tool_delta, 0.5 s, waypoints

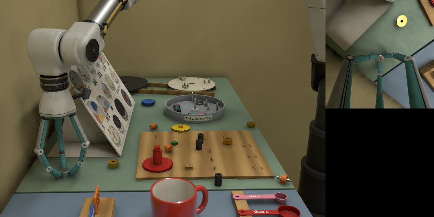R -236 444 784, 0 100 0, 32 0 -95, 20, tips 0 -15 199, 15 9 199, -14 8 199. Base. Camera 459, 0 35 94, 100 1 0

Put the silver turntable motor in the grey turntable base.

R502500485500500500485t500509497i486492495m513493495 B500500500
